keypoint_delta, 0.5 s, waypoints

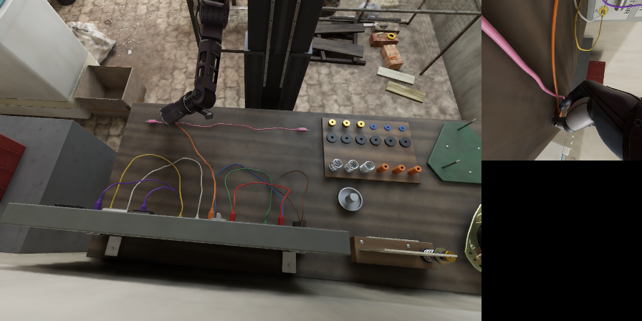R -297 729 471, -57 64 52, -67 0 -74, 4, tips 12 28 104, 13 53 106, 5 36 62, -8 34 56, -18 33 50. Base. Camera 739, -2 93 36, 100 3 0

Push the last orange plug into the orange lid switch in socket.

R499484501498501496504502503t501508498i502490497m500500498r500500498l501500499 B500500500
